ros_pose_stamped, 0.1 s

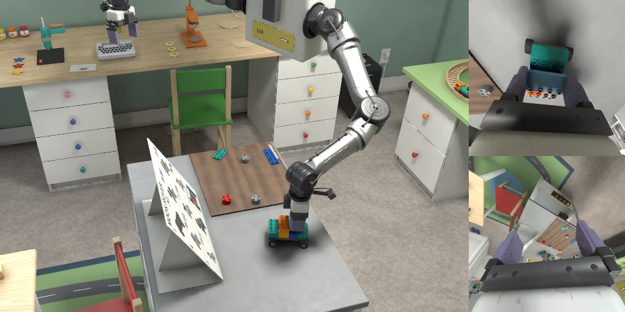R 526 -347 437, 6 10 -99, -97 -22 -8, 94. L 527 501 85, -1 0 -100, 75 66 -1, 62. Base. Camera 1530 1174 1206, -58 -55 -59, -69 72 1
right_pose: {position: {x: 0.5262, y: -0.3470, z: 0.4374}, orientation: {x: -0.781, y: 0.622, z: 0.007, w: 0.057}}
right_gripper: {position: 0.0940}
left_pose: {position: {x: 0.5273, y: 0.5011, z: 0.0851}, orientation: {x: -0.410, y: -0.912, z: 0.001, w: 0.004}}
left_gripper: {position: 0.0625}
base: {forward: 0.0000, left: 0.0000, turn_left: 0.000}

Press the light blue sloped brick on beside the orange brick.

right_pose: {position: {x: 0.5262, y: -0.3470, z: 0.4375}, orientation: {x: -0.781, y: 0.622, z: 0.007, w: 0.057}}
left_pose: {position: {x: 0.5283, y: 0.5002, z: 0.0811}, orientation: {x: -0.410, y: -0.912, z: 0.001, w: 0.004}}
left_gripper: {position: 0.0525}
base: {forward: -0.0001, left: 0.0000, turn_left: 0.000}
